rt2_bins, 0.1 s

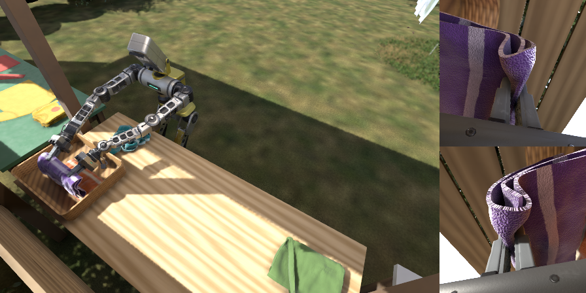R 818 -89 969, 94 30 -18, -19 0 -98, 7. L 821 86 969, 98 -9 -19, 19 -1 98, 8. Base. Camera 977 999 1936, -58 -31 -75, -53 85 6

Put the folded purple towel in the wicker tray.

0 127 128 126 128 131 128 243 127 128 126 128 130 128 241 128 128 128
